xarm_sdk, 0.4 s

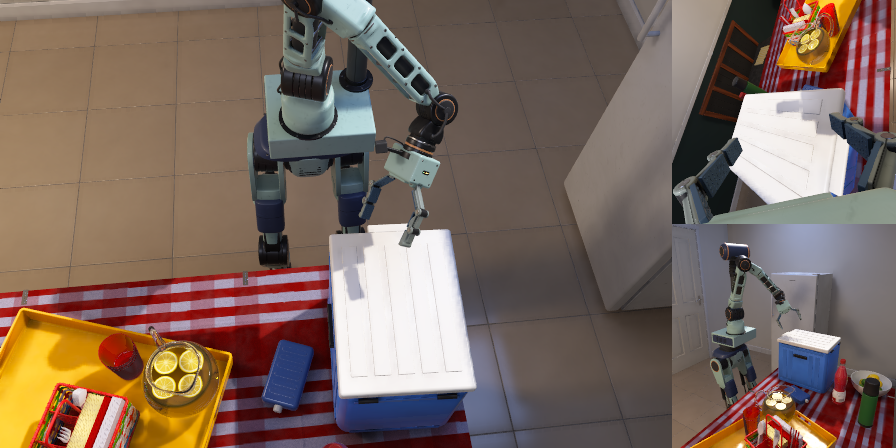R 434 126 404, 64 -43 -64, -77 -42 -48, 138. Camera 1095 -66 1602, -50 7 -86, 10 99 2
arm.set_servo_cartesian([433.6, 126.5, 403.6, -143.1, -36.7, -85.6])
arm.set_gripper_position(850)

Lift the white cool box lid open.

arm.set_servo_cartesian([407.7, 137.9, 377.7, -143.6, -22.8, -91.0])
